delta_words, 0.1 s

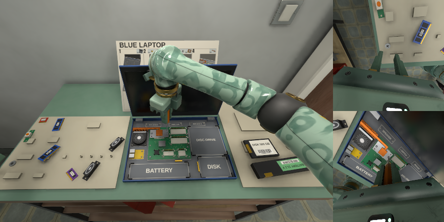R 0 397 333, 0 100 -1, 54 1 84, 16. L -535 426 205, 0 100 0, 96 0 -28, 32. Base. Head -1 47. Camera 508, 0 73 68, 100 0 0

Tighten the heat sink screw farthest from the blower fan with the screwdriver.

R left 1 near 1 ccw 27 close 6 L right 0 B500500500 E499500
